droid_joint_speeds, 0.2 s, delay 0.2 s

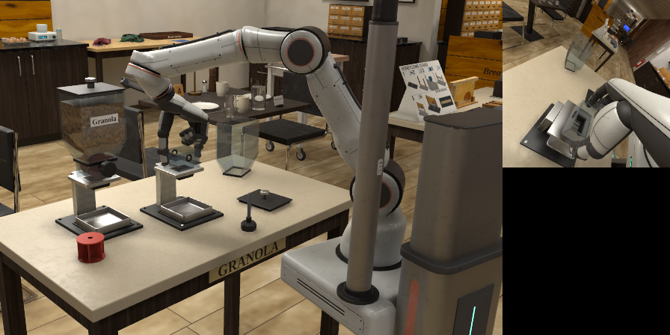R joints -39 26 79 -69 113 82, 574 253 1031, -1 1 -100, 23 -97 -1, 65, tips 22 8 176, 21 125 178, 9 62 105, -14 57 93, -30 56 84. Torso joints 473. Camera -812 937 1506, 79 -53 -31, -55 -84 3

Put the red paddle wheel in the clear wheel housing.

[-0.04, -0.08, -0.13, -0.18, 0.28, -0.27, 0.57, 0.000, 0.031, 0.000, 0.000, -0.036, 0.000, 0.000, 0.000, 0.000, 0.000, 0.000, 0.000, 0.000, 0.000, 0.000, 0.000]
